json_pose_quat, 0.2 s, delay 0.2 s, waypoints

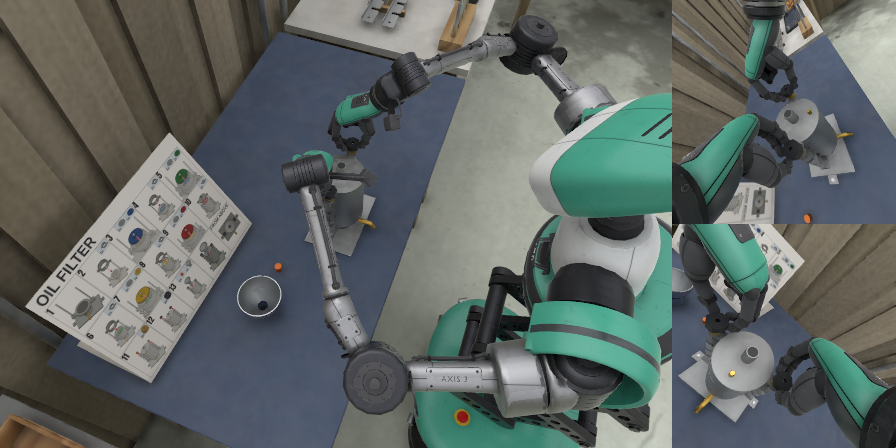R 556 -135 990, -1 2 -100, 98 19 -1, 22, tips 8 26 124, 24 61 124, 6 64 124, -10 43 56, -22 42 51. L 566 4 992, 1 1 -100, -31 95 0, 11, tips 13 -36 122, 23 -68 125, 6 -57 122, -10 -43 55, -22 -42 51. Base. Camera 319 528 1810, 20 -48 -85, -93 -38 -1
{"right": {"position": [0.556, -0.135, 0.990], "rotation": [0.010, -0.638, -0.770, -0.002], "gripper": 0.022, "thumb": [0.008, 0.026, 0.124], "index": [0.024, 0.061, 0.124], "middle": [0.006, 0.064, 0.124], "ring": [-0.010, 0.043, 0.056], "little": [-0.022, 0.042, 0.051]}, "left": {"position": [0.566, 0.004, 0.992], "rotation": [0.006, -0.157, 0.988, 0.003], "gripper": 0.011, "thumb": [0.013, -0.036, 0.122], "index": [0.023, -0.068, 0.125], "middle": [0.006, -0.057, 0.122], "ring": [-0.010, -0.043, 0.055], "little": [-0.022, -0.042, 0.051]}, "base": [0.000, 0.000, 0.000]}

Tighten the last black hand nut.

{"right": {"position": [0.555, -0.131, 0.991], "rotation": [0.007, -0.665, -0.747, -0.006], "gripper": 0.007, "thumb": [0.026, 0.057, 0.113], "index": [0.022, 0.054, 0.121], "middle": [0.006, 0.053, 0.119], "ring": [-0.011, 0.043, 0.056], "little": [-0.021, 0.042, 0.051]}, "left": {"position": [0.560, 0.004, 0.992], "rotation": [0.002, -0.114, 0.993, 0.002], "gripper": 0.000, "thumb": [0.018, -0.055, 0.115], "index": [0.021, -0.051, 0.121], "middle": [0.006, -0.051, 0.120], "ring": [-0.011, -0.044, 0.055], "little": [-0.021, -0.042, 0.051]}, "base": [-0.001, 0.000, 0.001]}
